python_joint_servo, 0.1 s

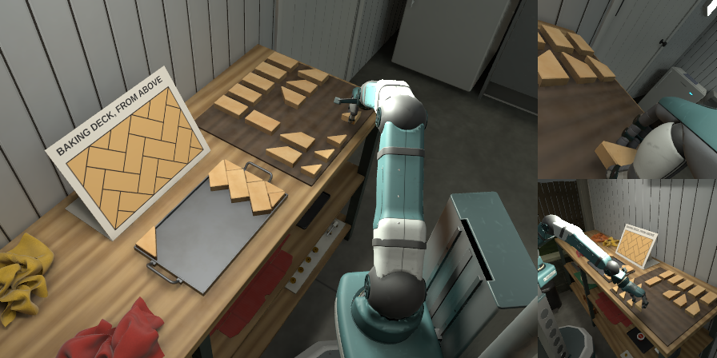R joints 99 49 78 11 10, -30 -715 79, 9 -11 -99, -29 -95 8, 26, tips 15 24 124, 21 61 125, 5 69 125. Torso joints 639. Base. Camera 370 429 1114, -8 -65 -76, -100 9 3
arm.servo_j([1.725, 0.853, 1.366, 0.185, 0.182])
arm.gripper.move(0.026)
arm.move_thumb(0.015, 0.024, 0.124)
arm.move_index(0.021, 0.061, 0.125)
arm.move_middle(0.005, 0.069, 0.125)
torso.move(0.639)
base.move(0.000, 0.000, 0.000)

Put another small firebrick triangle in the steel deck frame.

arm.servo_j([1.716, 0.843, 1.386, 0.176, 0.182])
arm.gripper.move(0.012)
arm.move_thumb(0.016, 0.037, 0.121)
arm.move_index(0.020, 0.052, 0.122)
arm.move_middle(0.005, 0.066, 0.124)
